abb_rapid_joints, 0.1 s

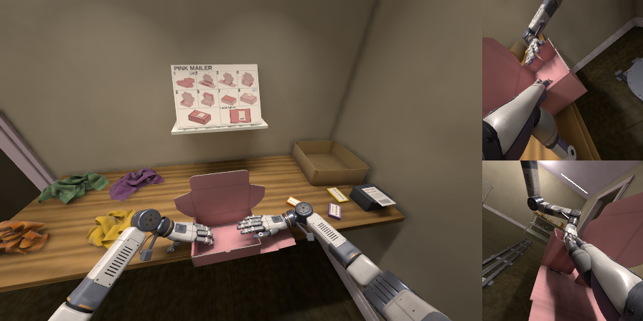R joints 24 33 -29 71 114 -78 -86, 486 -147 825, -11 59 -80, 8 81 58, 28, tips 49 106 74, 27 143 97, 4 153 102, -18 145 98, -40 122 86. L joints 28 27 -31 90 70 -80 -62, 503 118 824, 4 -4 -100, -1 100 -4, 96, tips 15 36 107, 21 -130 107, 4 -130 108, -12 -131 104, -30 -124 85. Torso joints 730. Base. Camera 131 -17 1462, 82 -14 -55, -17 -98 0
T_ROB_R: MoveAbsJ [24.3,32.5,-28.6,71.4,113.6,-78.5,-85.7], vmax, fine, tool0;
T_ROB_R: g_MoveTo 27.6;
T_ROB_R: Set_thumb [49.1,105.7,74.0];
T_ROB_R: Set_index [26.7,143.3,96.9];
T_ROB_R: Set_middle [4.2,153.3,101.9];
T_ROB_R: Set_ring [-17.8,145.3,97.6];
T_ROB_R: Set_little [-39.6,121.9,85.9];
T_ROB_L: MoveAbsJ [27.8,27.1,-31.1,90.3,70.1,-80.1,-61.8], vmax, fine, tool0;
T_ROB_L: g_MoveTo 96.0;
T_ROB_L: Set_thumb [15.0,36.3,106.6];
T_ROB_L: Set_index [21.3,-130.0,107.2];
T_ROB_L: Set_middle [3.7,-130.5,108.1];
T_ROB_L: Set_ring [-12.4,-130.7,104.4];
T_ROB_L: Set_little [-30.3,-123.6,85.1];
Set_torso [729.9];
Set_base [0.0,0.0,0.0];

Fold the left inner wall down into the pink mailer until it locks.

T_ROB_R: MoveAbsJ [24.4,32.4,-28.8,71.1,113.3,-78.5,-85.5], vmax, fine, tool0;
T_ROB_R: g_MoveTo 29.5;
T_ROB_R: Set_thumb [51.6,103.8,75.6];
T_ROB_R: Set_index [26.7,143.3,97.0];
T_ROB_R: Set_middle [4.2,153.9,101.5];
T_ROB_R: Set_ring [-17.7,145.3,97.7];
T_ROB_R: Set_little [-39.8,121.1,86.8];
T_ROB_L: MoveAbsJ [28.9,27.4,-31.9,90.7,69.3,-82.6,-58.7], vmax, fine, tool0;
T_ROB_L: Set_thumb [15.2,36.3,106.5];
T_ROB_L: Set_index [21.5,-130.2,107.2];
T_ROB_L: Set_middle [3.8,-130.6,108.0];
T_ROB_L: Set_ring [-12.4,-131.2,104.0];
T_ROB_L: Set_little [-30.1,-124.0,84.0];
Set_torso [728.5];
Set_base [0.0,0.1,0.0];
